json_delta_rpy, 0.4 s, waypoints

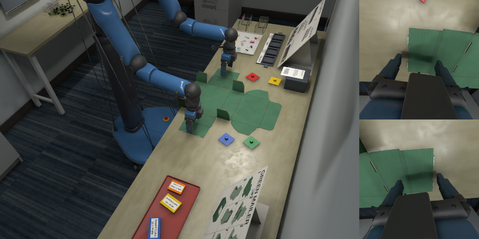R 548 -286 856, -5 3 -100, 7 -100 -4, 90. L 549 179 855, -6 -3 -100, -7 -100 4, 90. Base. Camera 997 -1136 1923, -36 58 -73, 89 44 -8

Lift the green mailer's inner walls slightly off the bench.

{"right": {"position": {"x": -2.6, "y": 8.3, "z": -20.8}}, "left": {"position": {"x": -1.7, "y": -18.0, "z": -20.8}}, "base": {"forward": -0.1, "left": 0.0, "turn_left": 0.0}}
